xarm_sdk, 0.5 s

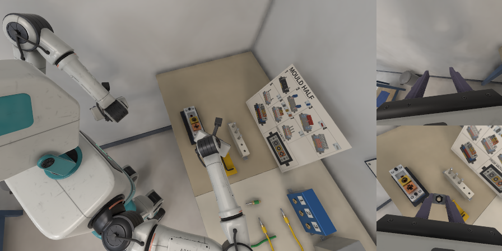R 505 -243 1007, 47 9 -88, 20 -98 1, 40. L 274 227 1066, 1 73 -69, 96 -21 -20, 67. Base. Camera 205 -334 1780, 32 27 -91, 67 -75 1
right.set_servo_cartesian([505.2, -243.3, 1006.9, 179.5, -28.8, 11.8])
right.set_gripper_position(264)
left.set_servo_cartesian([274.3, 226.8, 1066.3, -163.5, -44.2, 65.9])
left.set_gripper_position(443)
base.move(0.0, 0.0, 0.0)

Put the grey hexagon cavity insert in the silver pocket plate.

right.set_servo_cartesian([539.9, -164.6, 1008.6, 179.7, -29.2, 32.8])
right.set_gripper_position(182)
left.set_servo_cartesian([274.1, 227.2, 1066.0, -163.5, -44.2, 65.9])
base.move(0.1, 0.0, 0.0)
